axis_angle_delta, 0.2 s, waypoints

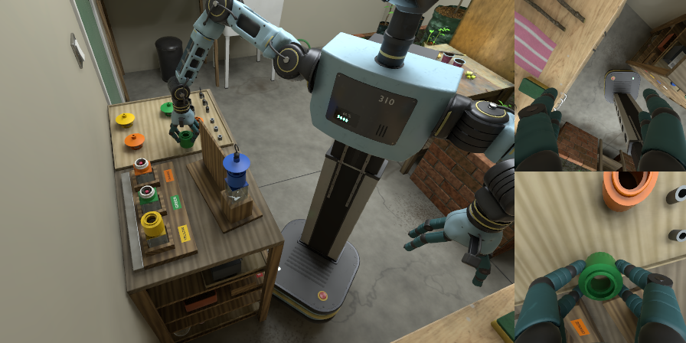R 161 -613 885, 0 0 -100, -59 81 0, 38, tips 19 -26 130, 19 27 131, -19 28 131, -19 -27 131. L 341 277 1153, 0 0 -100, 0 -100 0, 112, tips 19 66 131, 19 -66 131, -19 -66 131, -19 66 131. Base. Camera 812 89 1708, -59 -33 -74, -54 84 5

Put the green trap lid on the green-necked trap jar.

right position: 4.7 1.9 2.7; rotation: 0.00 0.00 1.00 25.7; gripper: 2.2; thumb: -0.1 1.3 -0.4; index: 0.0 -2.2 -0.7; middle: 0.0 -2.2 -0.7; ring: 0.0 2.1 -0.6
left position: 0.0 0.0 0.0; rotation: -0.71 0.71 -0.04 0.1
base: 0.0 0.0 0.0
